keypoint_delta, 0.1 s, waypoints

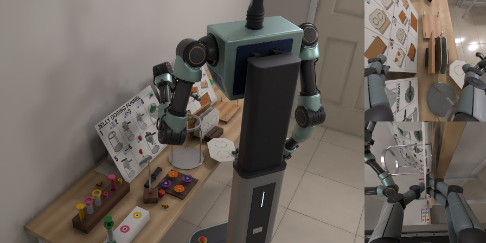R 262 1196 1507, -100 0 -8, 0 100 0, 0, tips 0 -7 145, 12 7 146, -12 7 147. L 15 979 1691, 40 78 49, 81 -5 -59, 126, tips 0 85 140, 12 -83 141, -12 -83 141. Base. Camera 1229, 0 56 83, 100 -1 0

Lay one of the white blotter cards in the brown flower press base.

R500459499499494501499503502t500520489i500484492m500482491 L500458500501499501499502499t500500500i500500500m500500500 B500500500
